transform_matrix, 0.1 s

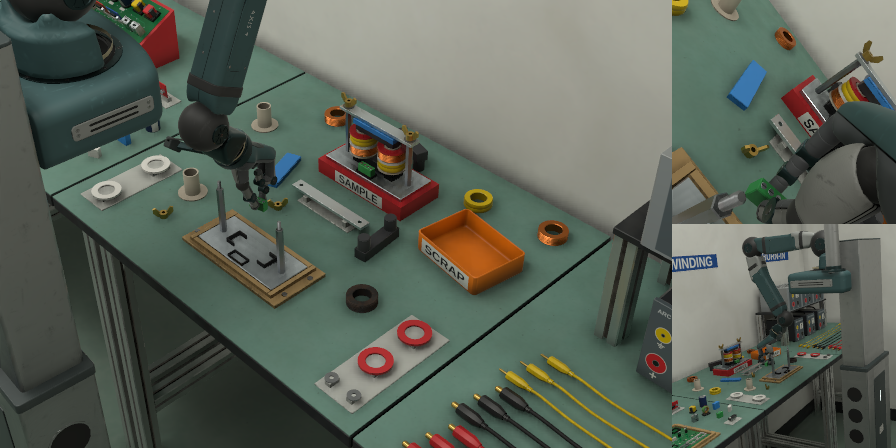R 379 62 74, 2 -7 -100, 97 24 0, 1, tips 15 35 124, 16 57 126, 6 45 62. Base. Camera -419 -1095 1136, 50 60 -62, 76 -65 -1
matrix: -0.244 0.970 0.020 0.379 0.967 0.245 -0.066 0.062 -0.069 0.003 -0.998 0.074; gripper: 0.001; thumb: 0.015 0.035 0.124; index: 0.016 0.057 0.126; middle: 0.006 0.045 0.062
base: 0.000 0.000 0.000

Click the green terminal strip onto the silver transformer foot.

matrix: -0.189 0.982 0.012 0.342 0.979 0.189 -0.070 0.039 -0.071 -0.001 -0.997 0.064; gripper: 0.000; thumb: 0.017 0.051 0.119; index: 0.019 0.042 0.120; middle: 0.006 0.045 0.063
